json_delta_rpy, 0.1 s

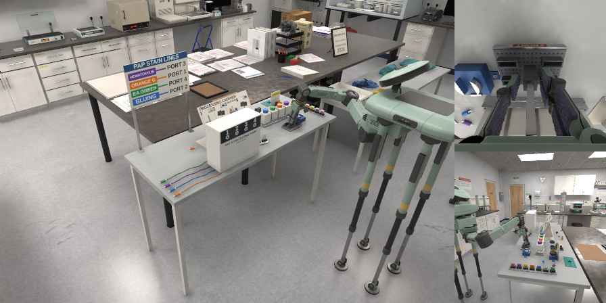R 733 130 953, 24 3 -97, -5 100 1, 36. Base. Camera -598 1728 2023, 66 -50 -55, -61 -79 -1

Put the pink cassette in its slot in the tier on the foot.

{"arm": {"position": {"x": -12.8, "y": -0.2, "z": 6.0}, "rotation": {"roll": 0.0, "pitch": 0.0, "yaw": 0.5}}}
